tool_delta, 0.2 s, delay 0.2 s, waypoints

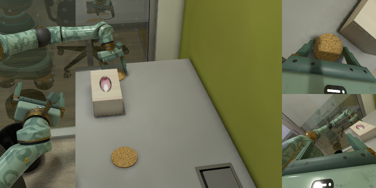R -288 581 725, -19 7 98, 90 41 14, 110. L -110 884 1258, 26 89 -38, -84 1 -55, 95. Camera 900, 1 63 78, 100 -1 0

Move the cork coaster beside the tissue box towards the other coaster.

R500500500 L520497446500500499491
